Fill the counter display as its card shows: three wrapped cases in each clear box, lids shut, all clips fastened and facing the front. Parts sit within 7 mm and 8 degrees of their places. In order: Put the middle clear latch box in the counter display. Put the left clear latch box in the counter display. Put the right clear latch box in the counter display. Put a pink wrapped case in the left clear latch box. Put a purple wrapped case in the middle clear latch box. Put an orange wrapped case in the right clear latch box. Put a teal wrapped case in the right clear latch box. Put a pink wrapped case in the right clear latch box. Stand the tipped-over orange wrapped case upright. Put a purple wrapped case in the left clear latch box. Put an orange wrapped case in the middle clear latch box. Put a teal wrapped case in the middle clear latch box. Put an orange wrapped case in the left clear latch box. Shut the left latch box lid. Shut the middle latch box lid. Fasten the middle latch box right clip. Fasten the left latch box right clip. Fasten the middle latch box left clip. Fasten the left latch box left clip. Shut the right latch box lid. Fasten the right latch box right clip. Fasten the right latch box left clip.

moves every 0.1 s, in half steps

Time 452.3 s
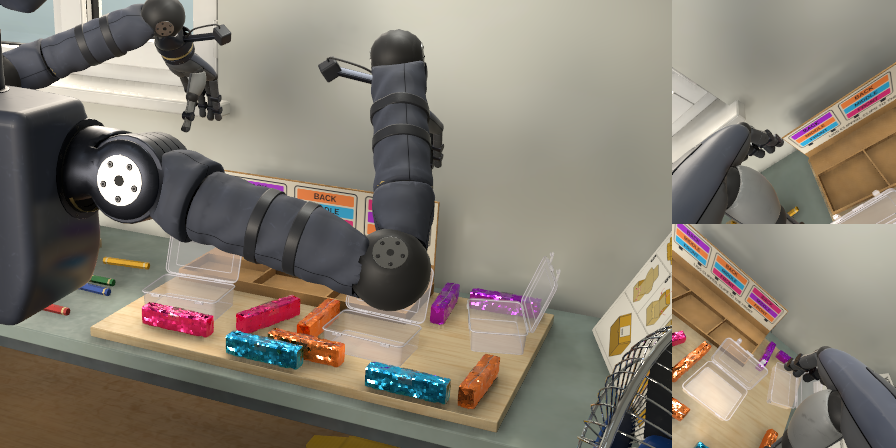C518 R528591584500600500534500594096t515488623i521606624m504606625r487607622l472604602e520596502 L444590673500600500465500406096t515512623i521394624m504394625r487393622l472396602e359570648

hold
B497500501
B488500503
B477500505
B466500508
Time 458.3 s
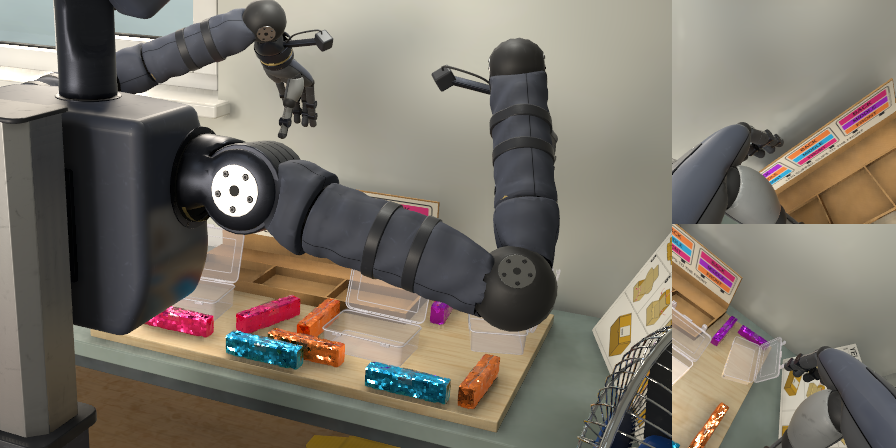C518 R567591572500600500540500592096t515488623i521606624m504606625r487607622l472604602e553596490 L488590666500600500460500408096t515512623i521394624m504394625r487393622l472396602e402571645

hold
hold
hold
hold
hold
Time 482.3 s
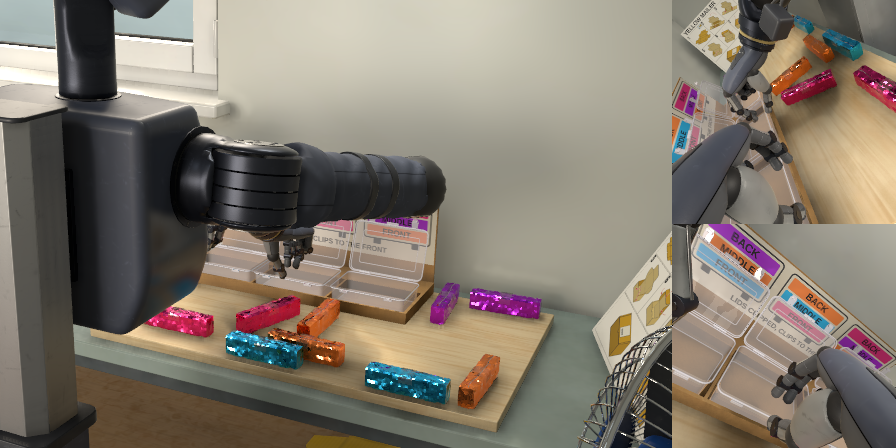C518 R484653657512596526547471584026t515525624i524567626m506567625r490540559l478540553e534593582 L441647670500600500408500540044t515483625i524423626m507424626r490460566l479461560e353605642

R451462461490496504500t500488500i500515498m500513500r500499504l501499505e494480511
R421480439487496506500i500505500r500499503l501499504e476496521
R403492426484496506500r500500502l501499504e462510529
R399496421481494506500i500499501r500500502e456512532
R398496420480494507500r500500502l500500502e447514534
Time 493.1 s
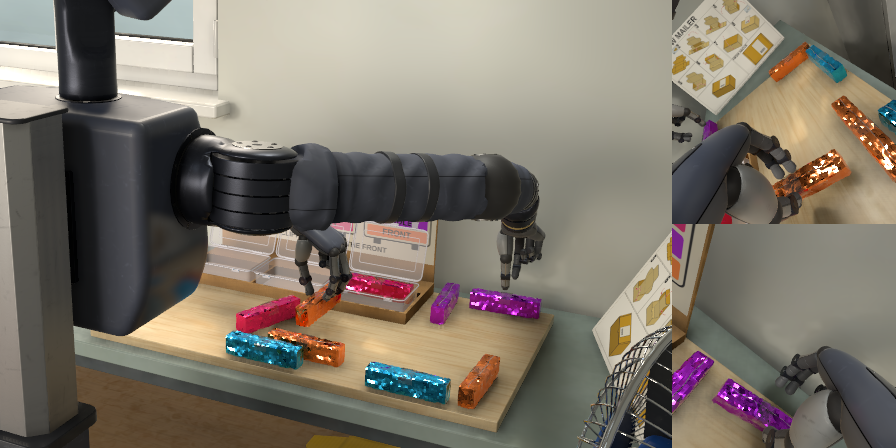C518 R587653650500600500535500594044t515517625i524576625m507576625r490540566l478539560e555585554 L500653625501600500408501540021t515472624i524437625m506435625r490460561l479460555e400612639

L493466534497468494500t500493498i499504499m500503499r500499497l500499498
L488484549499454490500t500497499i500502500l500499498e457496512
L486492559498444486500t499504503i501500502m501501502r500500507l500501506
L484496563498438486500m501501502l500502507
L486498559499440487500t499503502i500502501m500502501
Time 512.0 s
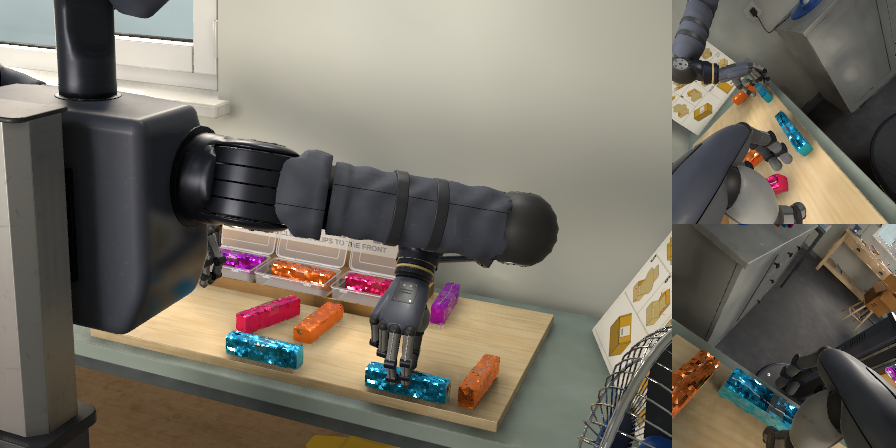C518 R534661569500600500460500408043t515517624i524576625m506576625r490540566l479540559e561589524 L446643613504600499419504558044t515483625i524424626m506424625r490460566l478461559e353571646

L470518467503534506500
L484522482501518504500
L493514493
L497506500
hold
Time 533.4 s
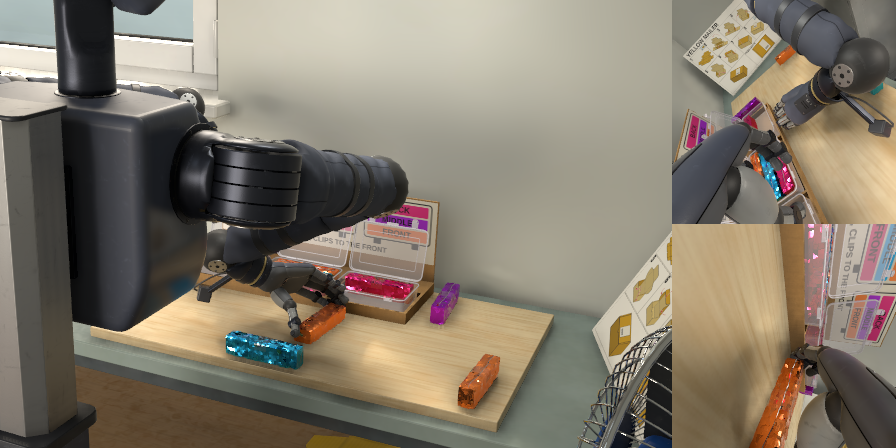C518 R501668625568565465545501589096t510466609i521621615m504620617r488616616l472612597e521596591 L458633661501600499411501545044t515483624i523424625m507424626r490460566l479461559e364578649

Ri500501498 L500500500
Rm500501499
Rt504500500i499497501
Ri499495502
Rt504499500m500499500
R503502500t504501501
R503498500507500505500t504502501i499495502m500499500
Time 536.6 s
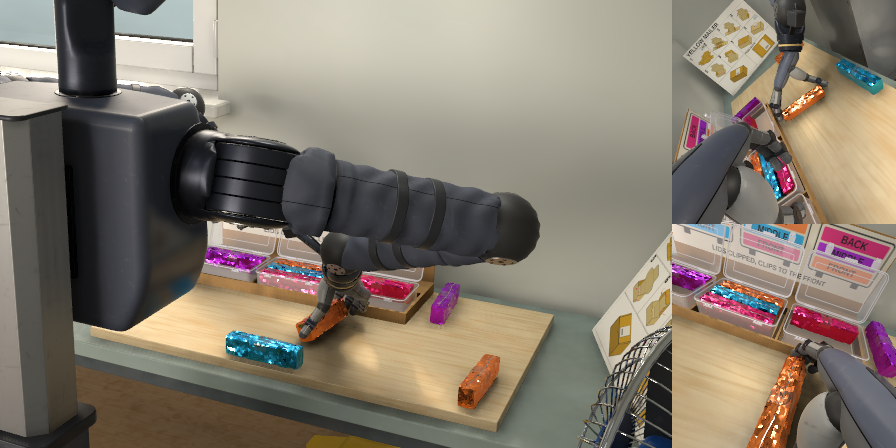C518 R501665623467593517545500589096t512471613i523625611m505624614r487621613l471616594e559594537 L458633661500600499411501545044t515483624i523424625m507424626r490460566l479461559e363578649

R500494500t503496496i498502498r500507494
R500480500t502500500
R500464500t501500501
R504450502500504500500i500499501l500501499
R513444505499510499500m499500500
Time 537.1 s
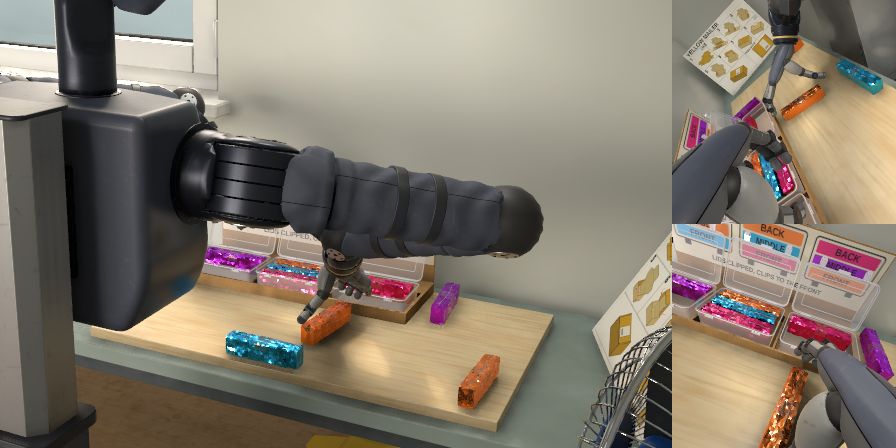C518 R502658623467593517546500589096t515467609i521627609m505628611r487628607l470622587e559590536 L458633661500600499411501545044t515483624i523424625m507424626r490460566l479461559e363578649

R532456511497524494500
R553472522493540490500e499486523
R569478529491554490500e492484542
R578480532488562489500
R580482535486564488500
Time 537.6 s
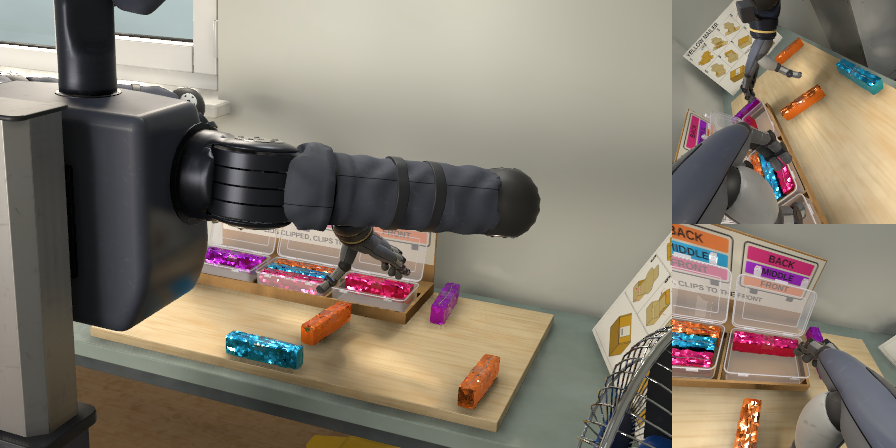C518 R517650629482596521578501563096t515466609i521627610m504628611r487628607l470623586e559586543 L458633661500600499411501545044t515483624i523424625m507424626r490460566l479461559e363578649

R582480537485564489500
R583480535485564492500
R583482535483564494500e476488563
R585482537482564495500e470486568
R585480537482562498500
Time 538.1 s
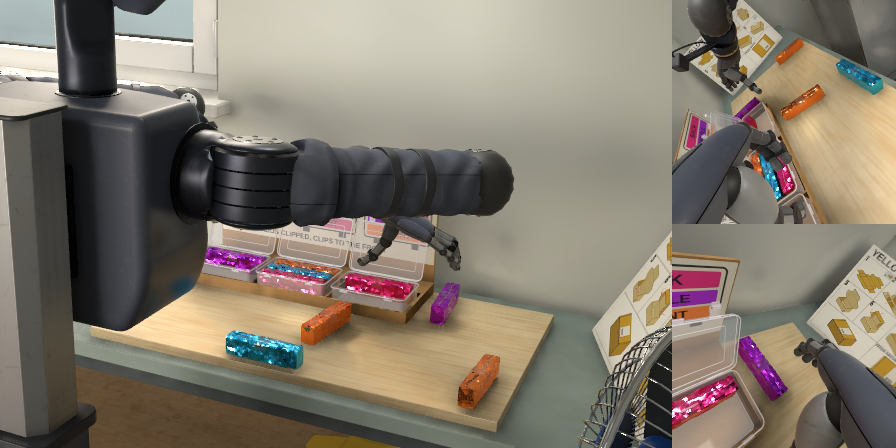C518 R541645638499599511600501507096t515466609i521627610m504628611r487628607l470623586e552584560 L458633661500600499411501545044t515483624i523424625m507424626r490460566l479461559e363578649

R576482533486558499500
R567486529487550501500
R549490521490536501500
R529492511494522500500
R514496504
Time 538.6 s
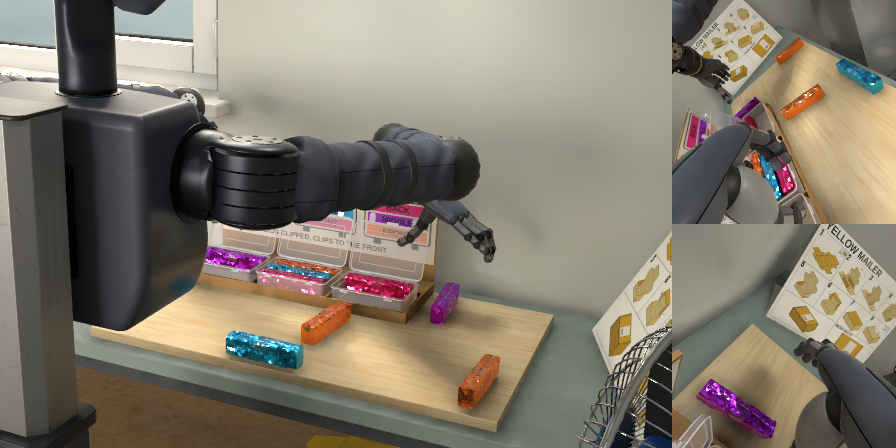C518 R557641645499600500594500467096t515466609i521627610m504628611r487628607l470623586e544583573 L458633661500600499411501545044t515483624i523424625m507424626r490460566l479461559e363578649

hold
hold
hold
hold
Rt500502502i500497503m501499501r500498501
R500500500500502500500t500508507i501491508m501494505r500480507l501492508
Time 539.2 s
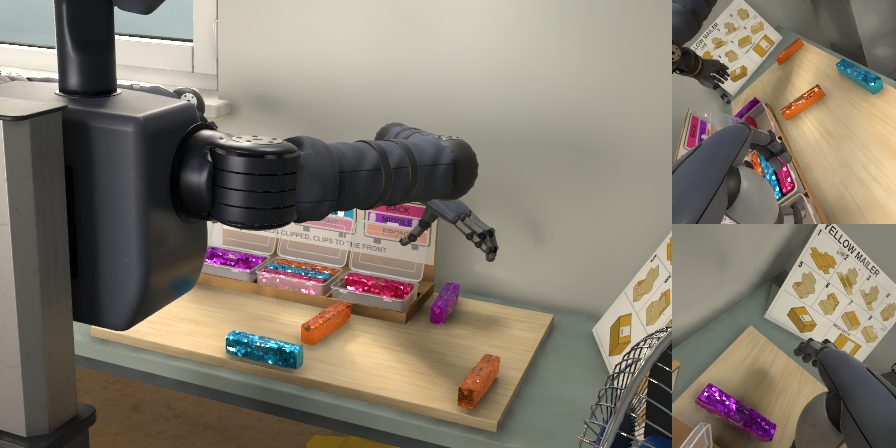C518 R557641645500600500594500466096t515467609i521626610m504628611r487628607l470623586e544583574 L458633661501600499411501545044t515483624i523424625m507424626r490460566l479461559e363578649

Rt501514511i502485512m502486511r500434500l503461520
Rt501518511i503484510m502482512r502421474l507427504
Rt500514507i502486507m502485509r503440456l508427470
Rr502475463l505456457
Rm500496502r501494483l502489469
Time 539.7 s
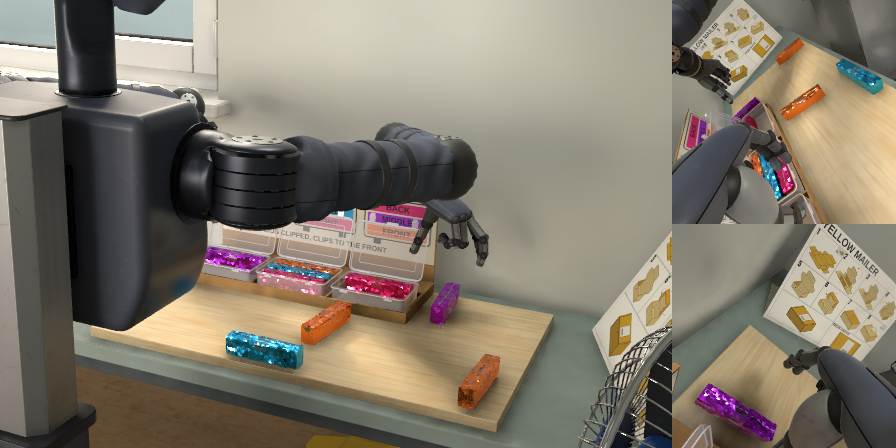C518 R557641645500600500594500465096t515487623i524606624m507608625r490542574l478539573e543583574 L458633661500600499411501545044t515483624i523424625m507424626r490460566l479461559e363578649

Rl500500488
Rr501500498
Rr500500498l501500498
Rr500500498
Rr500500498
Rr500500498
Rr500500498
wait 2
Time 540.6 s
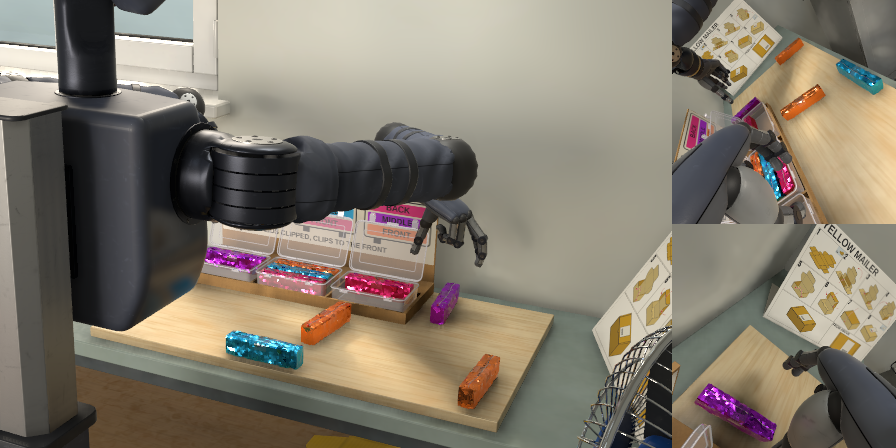C518 R557641645500600500594500465096t515488623i524606624m506606625r490540566l479539560e543583574 L458633661500600499411501545044t515483624i523424625m507424626r490460566l479461559e363578649

hold
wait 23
R500506500t500508502i500494502m500497500 L513504488
R500510500t500517502i500483502m500488500 L531510475
R501514499t500516501m500488500 L559520452501502501500e545498505
R501514499t500511500m500488500 L581526432501504501500e563500505
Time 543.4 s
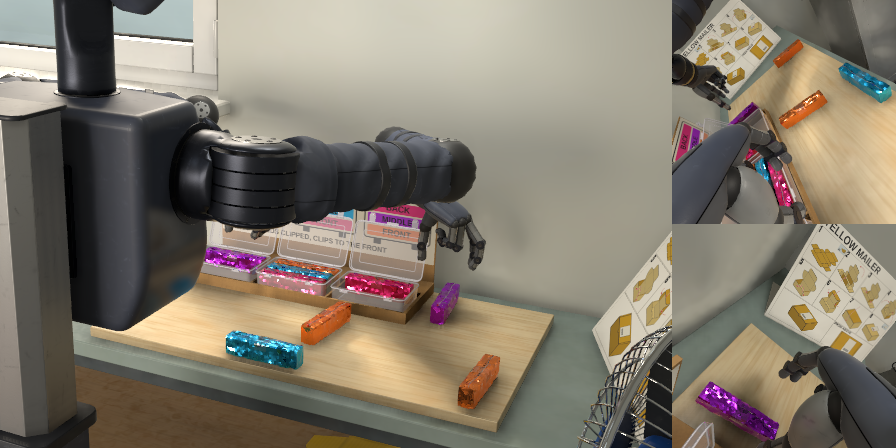C518 R557643645500600500594500466074t515503625i524590626m506595625r490540566l479539560e543584574 L467637654500600500411500546044t515483624i523424625m507424626r490460566l479461559e369578650

R501514499t500509499i500491499m500488500 L593528421500504500500e581504503
R500514500t500513500i500491500m500488500 L598530417500504500500e592508497
R500516500t500506500i500490500m500488500 L599532416501504499500e600512491
R500518500500498500500t500505500i500495500m500495500 L598534417500504497500e601514484
R499520499t500503500i500496500m500495500 L592536422499504499500
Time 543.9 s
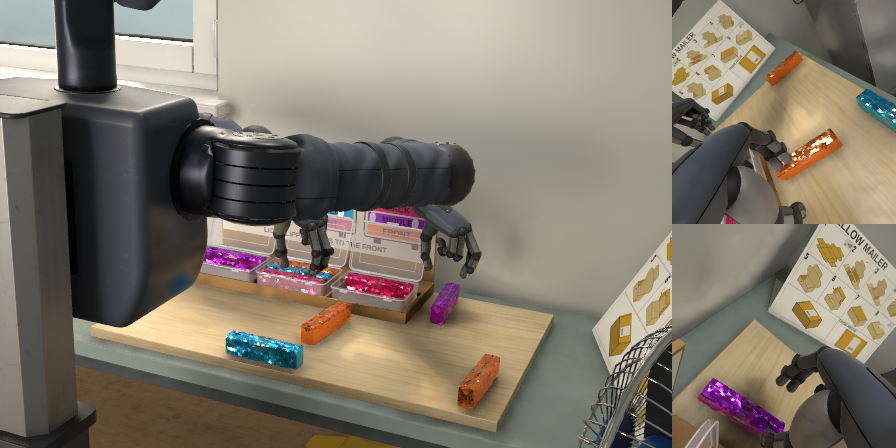C518 R557648645500600500594500466050t515514624i524578626m506580625r490540566l479539560e543586574 L493645631500600499413500550044t515483624i523424625m507424626r490460566l479461559e394581648

R499520499m500497500 L581540432
R500518500t500501500i500498500m500498500l500500499 L553540454501502499500
R500518500t500505499i499496499m500496499r500500498l500500498 L524536479
R499518501t500501500i500500499m500499500r500500499l500500499 L506520495
R497518503i500501500r500500501
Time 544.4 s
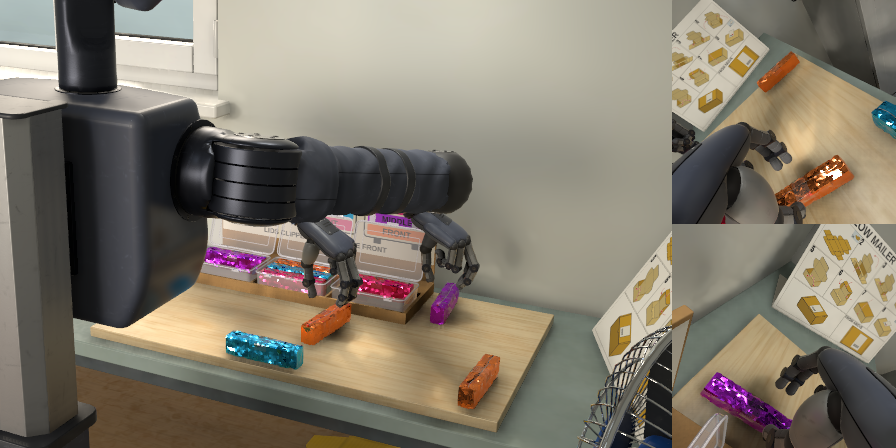C518 R557653645500600500594500466042t515518624i524575625m506576625r490540565l479539559e542589574 L504654622500600500414500551044t515483624i523424625m507424626r490460566l479461559e408587643

R499518499r500500501l500500501
R500516497
R501514499
R500512500
R499512501 L499500501
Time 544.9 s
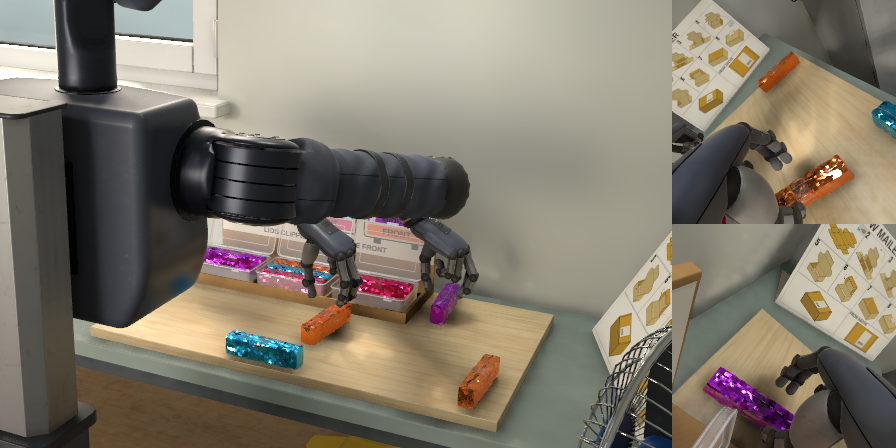C518 R557657644500600500594500466044t515517624i524577625m506576625r490540566l479539560e541591575 L504654622500600500414500551044t515483624i523424625m507424626r490460566l479461559e407587643

R499514501
R500518500
R500520497
R499514499
hold
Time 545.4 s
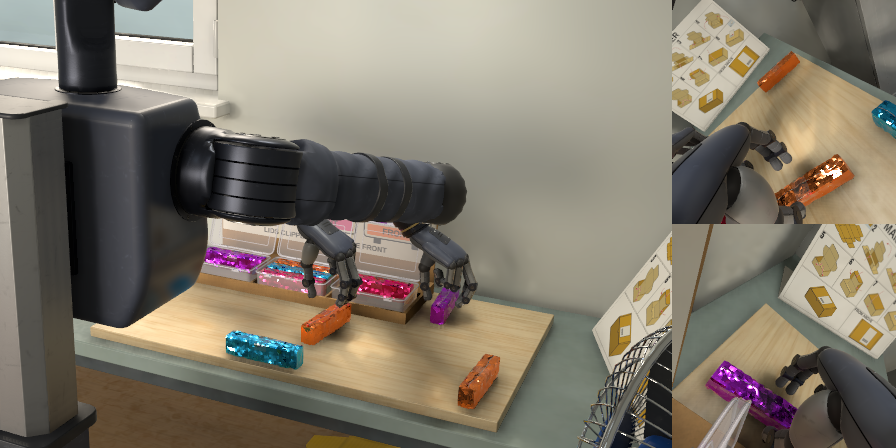C518 R557662644500600500594500466044t515517624i524577625m506576625r490540566l479539560e540593575 L504654623500600500414500551044t515483624i523424625m507424626r490460566l479461559e407587643

hold
R500498500
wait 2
Rt500505500i500495500m500495500 L500518500t500495500i500504500m500506499
L500534500
Rt500505500i500495500m500495500 L500536500i500504501m500505500
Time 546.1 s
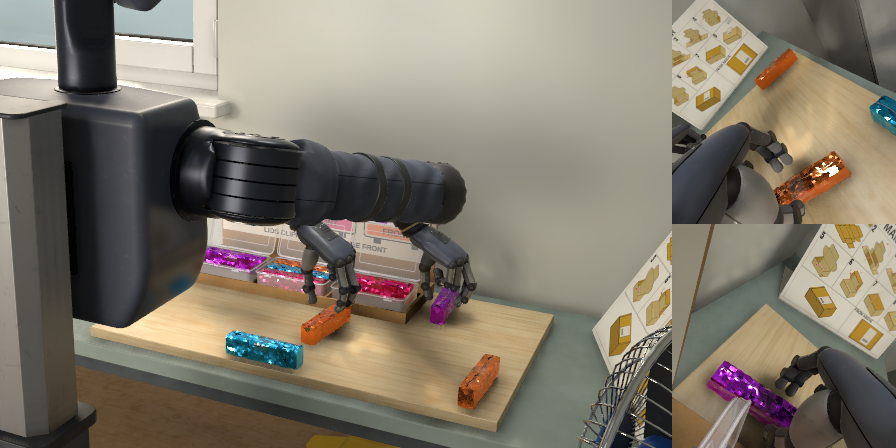C518 R557661644500600500594500466037t515520624i524573625m506573625r490540566l479539560e540593575 L503657623500600500414500551037t515479624i523426625m507428625r490460566l479461559e408589642

Rt500505500i500495500m500495500 L501530501t500497500i500504500m500504500
Ri500495500m500495500 L501518499t500497500i500504500m500504500
Rt500504500i500495500m500495500 Lt500497500i500506500m500505500
Rt500505500i500495500m500495500 Lt500497500m500505500
Ri500495500m500495500 Lt500497500i500505500m500505500
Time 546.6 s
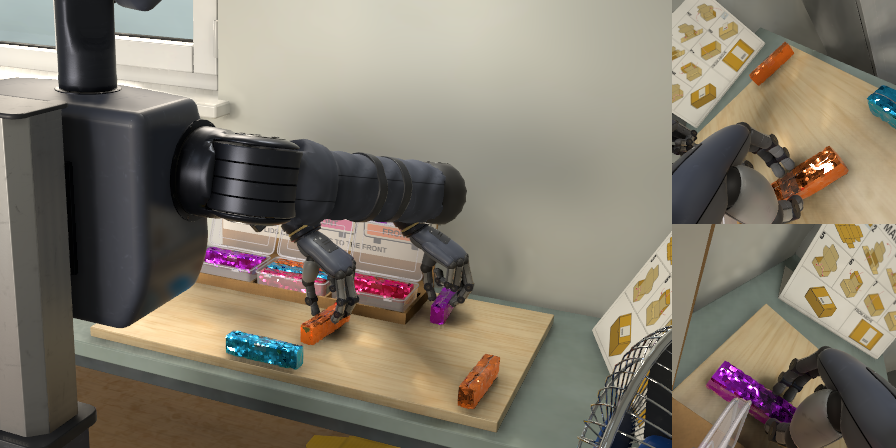C518 R557661644500600500594500466025t515526625i524566626m506566626r490540566l479539560e540593575 L504662622500600500414500551027t515475624i523433626m507434625r490460566l479461559e408592642

Rt500501500i500499500m500499500 Lt500499500i500506500m499500500
Rt500506498i499498499m500498498r500500499l500500499 Lt499501500
Rt500511497i499496499m500496498r500500497l501500498 Lt500497499i500501499m500502499
Rt501513496i499495498m500495497l501500497 Lt500492499i500502499m500505499r500500498l500500499
Rt501511497i499494498m500494498r500500497 Lt501487497i499503498m500506498r500500497l501500497
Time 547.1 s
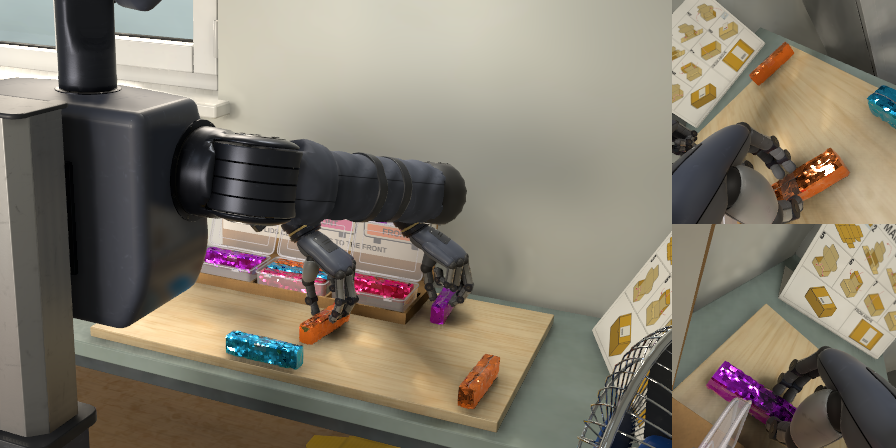C518 R557662644500600500594500466022t515527624i523565626m506565625r490540564l479539558e540593575 L504662623500600500414500551024t515475624i524436625m506436625r490460566l479461559e408592642

R500496500t501511497r500500497l501501497 L500496500i499505498
R500484500r500500497 L500482500t501488497m500506498r500500497
R500468500r500500497l500500498 L499464501i499506499r500500497l500500498
R500454494499496499500r500500497l500500498 L493452507499494499500l500500498e487464512
R504446483499488499500 L484448518499484499500r500500497l500500498
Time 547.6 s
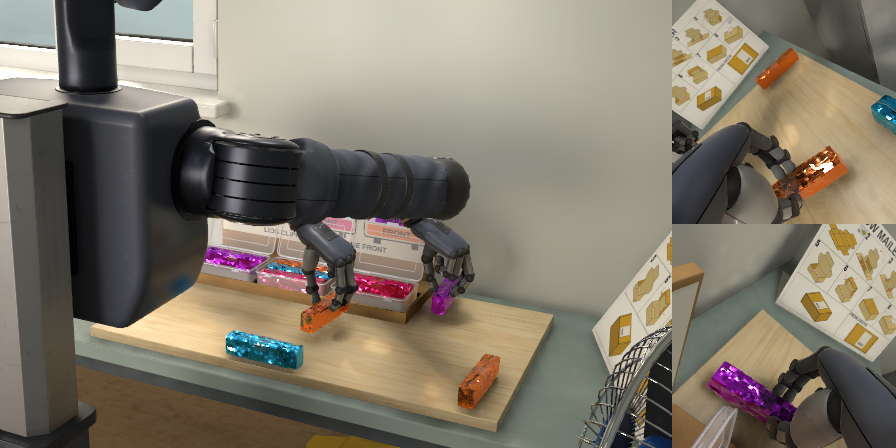C518 R557656644500600500595500468022t515528624i523565625m506565625r490540560l479539554e542590574 L503655623501600499413501550022t516474624i523436625m507436625r491460561l479461555e407588643

R509450462499474496500r500501497l500501498 L464460538499468496500l500499498
R514460441498458491500 L446476557496452493500r500500497l500499498
R516468429499448490500 L434482568496440490500
R514470426501442489500i500494499r499501499l500501499e557468387 L430482572498436489500r499499498l500499498e410454520
R505472437501440489500 L429482570499436490500
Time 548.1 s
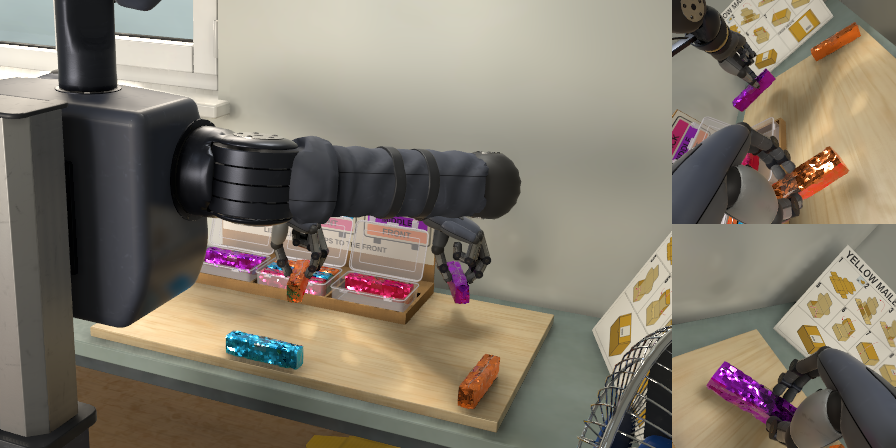C518 R562645629509600501599491507022t515528624i523565625m506565625r490541557l479541552e556583551 L489648639509600500401509506022t516474624i523436625m507436625r490460558l479459553e386575649

R491478454502440490500 L429484570499436490500
R471484480503442489500r500502499 L431484573502434487500t501489498m499506498r500499499l500499499
R453490505503442489500 L431484576503432489500e417558492
R435498532505442490500 L431484576505434490500e430552488
R422504554509442492500 L431486576508434490500r500498499e447530489
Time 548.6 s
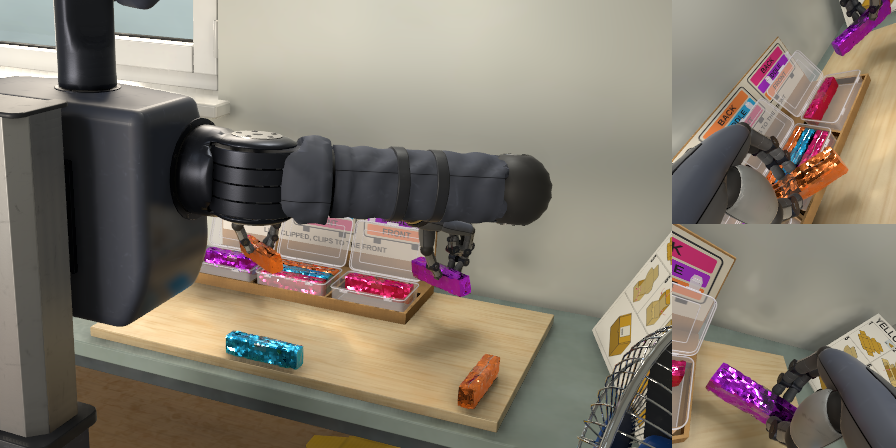C518 R552641626516598511579480558022t515528624i524565626m507565625r490543556l478541551e561580536 L470643659517598509417519448022t516474624i523436625m506437625r490458556l478458551e363584648

R413508568507444493500 L433486575509434492500
R413510571507446493500e491506543 L436486572510436493500
R423512564509454495500e489506542 L445500561509444495500
R438512551509464498500 L457518547506456497500
R462518532506478500500 L475530528504474499500
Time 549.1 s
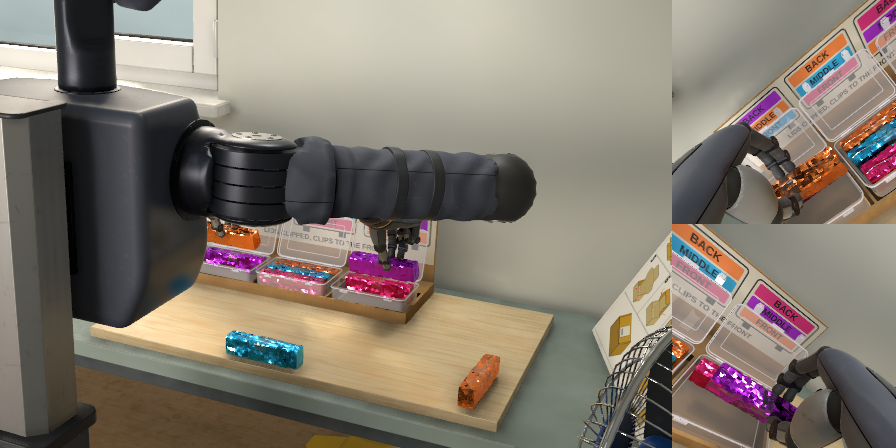C518 R531644644514596525543472586022t515528624i524565626m507565625r490543556l478541551e558583546 L454642678514596525457529414022t516474624i523436625m506437625r490457556l478458551e356589646

R482520516503488500500 L491532511503488500500
R493514504 L499522501
hold
R500498500
hold
L500500500
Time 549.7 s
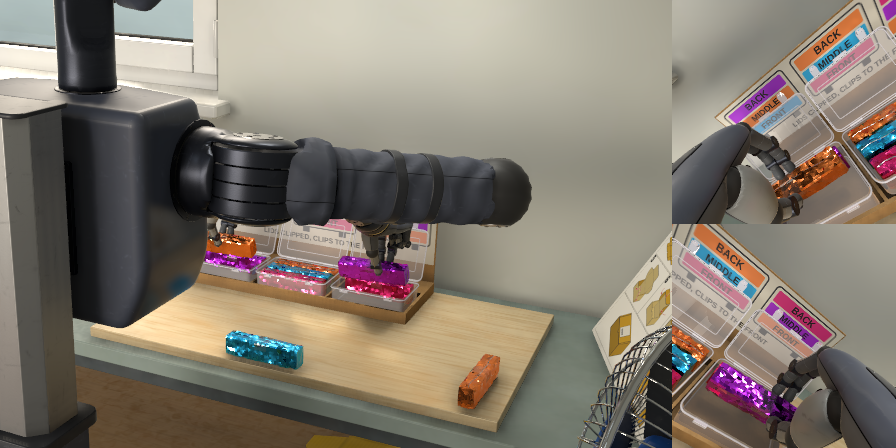C518 R528647646512596527538471588022t515528624i524565626m507565625r490543556l478541551e557585548 L453647679512596527462530413022t516474624i523436625m506437625r490457556l478458551e357592646

hold
R503500503503500503500 L503500503500502500500
R505500509505500506500 L507500510501504501500
R507510507505500506500 L505506512501504501500
R503524503 L503522506501502501500
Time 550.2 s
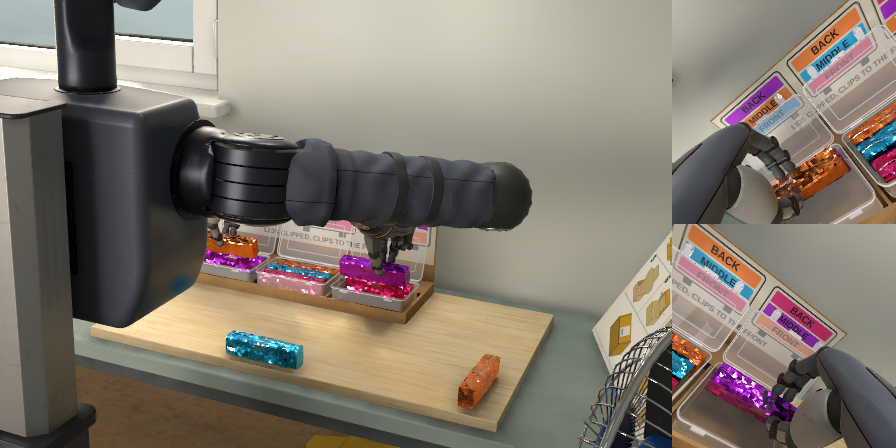C518 R529648648509595530539469587022t515528624i524565626m507565625r490543556l478541551e557586547 L454648681512595527459530414022t516474624i523436625m506437625r490457556l478458551e358592646

R501532501 L500534500e507510499
R499536501t502511498i499494498 L500536500t500489497
R500532500 L500530503
R501524501 L501524501
R501516504 L500518503
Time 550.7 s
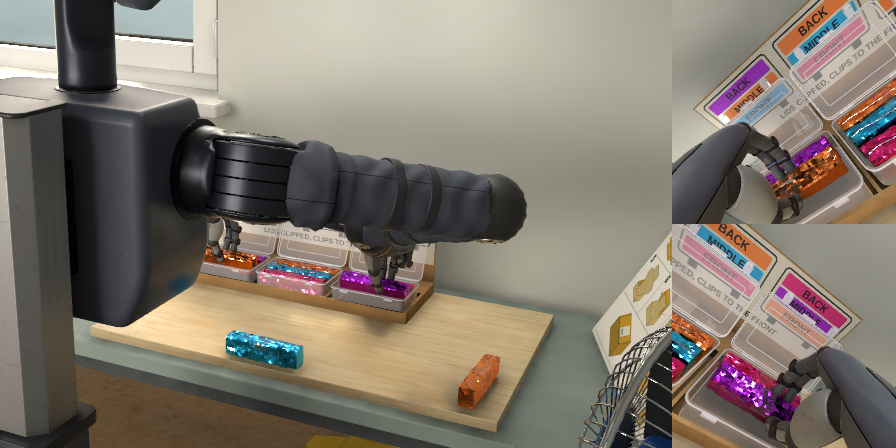C518 R529657648509595530540469587022t516527624i524564625m506564625r490543556l478541551e556590548 L454657681512595528459530414022t515474624i523436625m506437625r490457556l478458551e359596646

R500516503e497504508 L500516503
R500512503 L501512501
L501506501
hold
hold
Rt501509498i499496499m500496499 Lt500492498i500504499m500504498
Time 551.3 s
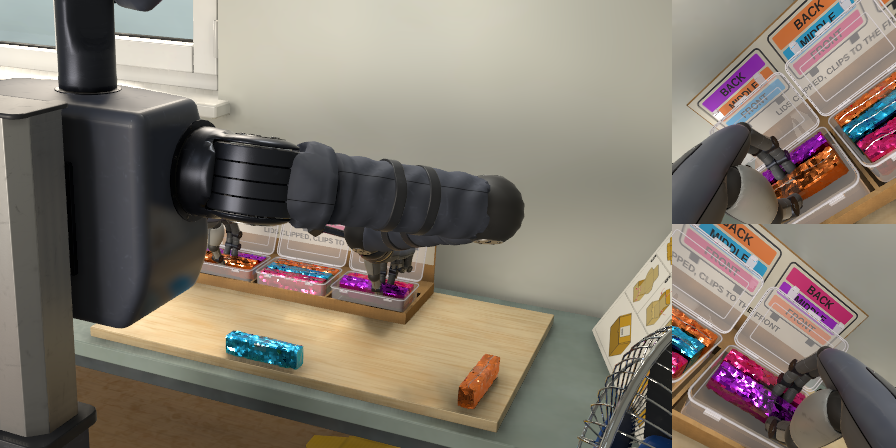C518 R529659649509595530539469587022t516527624i524564625m506564625r490543556l478541551e556591549 L454659682512595528459530414022t515474624i523436625m506437625r490457556l478458551e360598645

R500498500t500503500i500499500m500499500 L500496500t500497500i500501500m500502500
R503496503t500499500i500501500m500501500 L501496504t500501500i500499500m500499500
R505496509t500498500i500502500m500502500 L504496510t500502500i500498500m500498500
R506496516t500497500i500503500m500503500 L506498513t500503500i500496500m500496500
R508496517t500496500i500504500m500504500 L508498517t500503500i500495500m500496500
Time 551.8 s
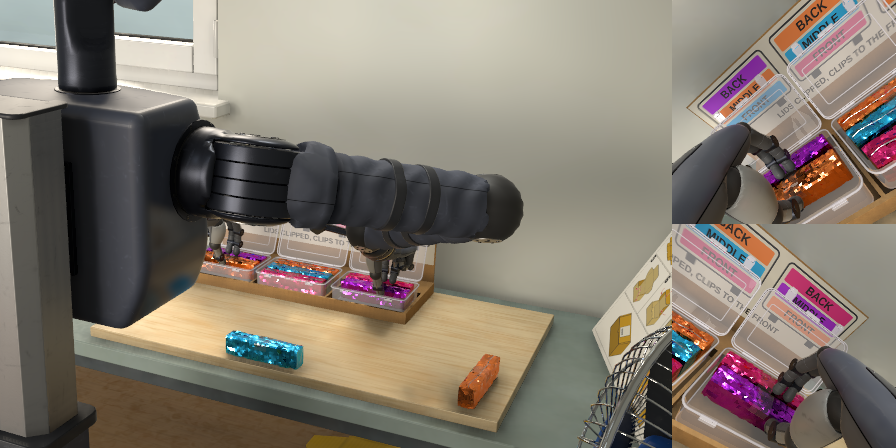C518 R531658651509595530540469587027t516525625i524567625m507566625r490543556l478541551e556591550 L455658684512595528459530414027t515477624i523434626m506434625r490457556l478458551e361597646

R506498516t500492500i500509500m500510500r500498504l500500503 L508498517t500507500i500489500m500489500r500502504l501502503
R505498514i500508500r500499503l500499503 L506498513i500491500l500501503
R502494509r500498507l501498506 L502494509r500502507l500501504
R501488501t500498499r500500504 L500490503t500502500r500500504l500501502
R499476496r500500504l500500503 L497478494r500500503l501502504e496482504
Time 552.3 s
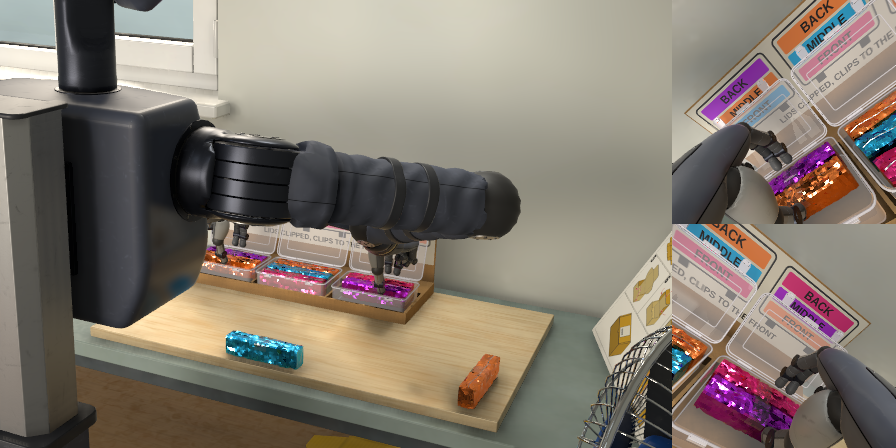C518 R532657654509595530539469587045t515516625i524576626m507576625r490541562l479539557e555590552 L456657687512595528459530414045t515484624i523424626m506424625r490459562l478460555e362597646

R496462487t500501500r500500502l500500502 L497464484r500500502
R499442469499492499500r500500502l500500502e519458464 L499456463499500501500t500499500r500500502l501501503
R510426451497480500500 L506456441496500501500t500498500r500500502
R525418429491466502500r500499501 L519470410493500504500l500500502
R535420414489454502500r500499501 L530490387488500505500r500501501e541502506
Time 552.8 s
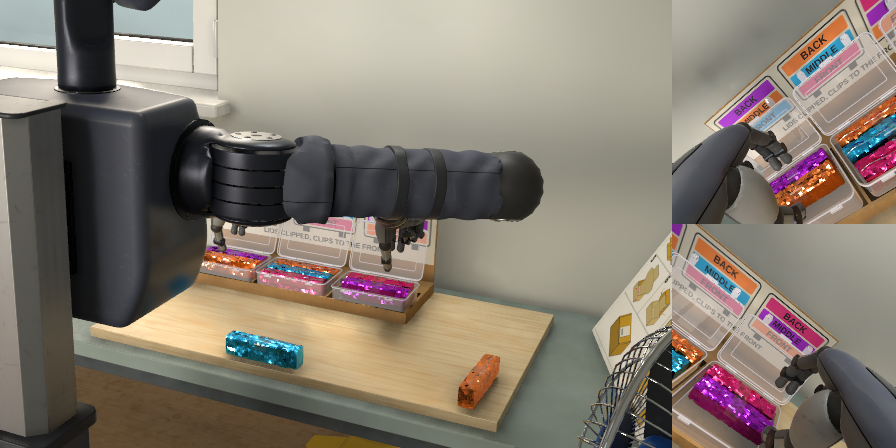C518 R533640643505596528527472592044t515517625i524576626m507576625r490541565l478539559e560579537 L457647674511596525459527413044t515483624i523423626m506423625r490459565l479461559e362592647

R537428418490454501500 L531498391490500504500r500501501
R532438431493460501500r500500501 L526502406491498505500
R528446439492464500500 L522504418491498505500
R527456438492464500500 L522502420491500502500e551510500
R529466433492462500500 L522500420491500502500
